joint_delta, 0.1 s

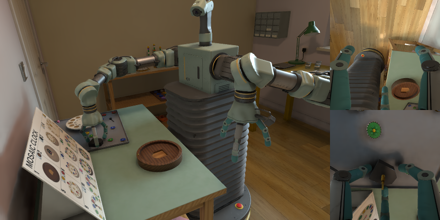R joints 91 9 -104 56 -110 94 58, 620 -65 828, 0 0 -100, -77 64 0, 70, tips 0 -43 147, 37 21 147, -37 21 147. L joints 112 98 -91 121 -136 140 2, 277 502 968, 0 0 -100, 86 51 0, 142, tips 0 82 147, 71 -41 147, -71 -41 147. Torso joints 295. Base. Camera 777 949 1368, -43 -81 -39, -87 49 -6

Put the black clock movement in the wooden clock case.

R499500500500500499500498t500502500i498499500m502499500 B500500500
